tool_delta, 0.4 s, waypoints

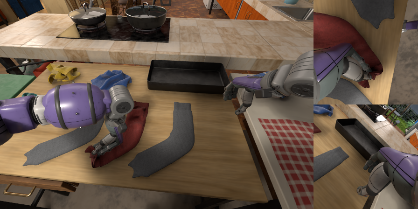R 260 352 312, 0 100 0, -19 0 98, 50, tips 15 15 124, 21 79 125, 4 80 125, -13 80 122. L -207 475 196, -76 44 -48, -38 -90 -23, 0, tips 15 -38 126, 22 -51 126, 4 -50 125, -12 -47 121. Base. Head 0 49. Camera 1305, 0 75 66, 100 0 0

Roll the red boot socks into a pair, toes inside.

R500500500500500500499t500500500i500500500m500500500r500500500 L500492498503500500500t501479493i498512496m500503498r500500500 B500500500 E500500
